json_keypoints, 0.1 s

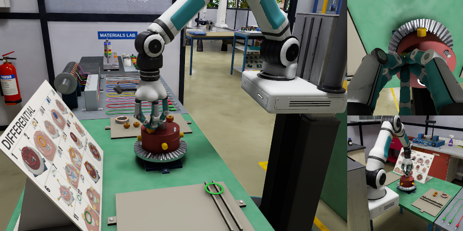R 566 243 148, -1 0 -100, -79 -61 1, 12, tips 0 -12 143, 14 -5 146, 8 12 145, -9 12 145, -15 -5 146. Base. Camera 565 1079 513, -8 -92 -37, -100 8 2
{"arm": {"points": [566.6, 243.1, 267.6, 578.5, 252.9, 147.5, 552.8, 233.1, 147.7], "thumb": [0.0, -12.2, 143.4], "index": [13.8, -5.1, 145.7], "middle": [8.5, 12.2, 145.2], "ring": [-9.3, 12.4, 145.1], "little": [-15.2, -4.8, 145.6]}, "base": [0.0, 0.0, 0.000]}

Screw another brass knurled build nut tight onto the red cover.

{"arm": {"points": [566.7, 243.0, 271.1, 571.0, 252.1, 151.2, 561.4, 234.6, 151.1], "thumb": [0.0, -14.2, 144.9], "index": [10.8, -3.2, 143.6], "middle": [6.9, 9.8, 144.2], "ring": [-7.4, 9.9, 144.1], "little": [-11.2, -3.9, 143.6]}, "base": [-0.1, 0.2, 0.000]}
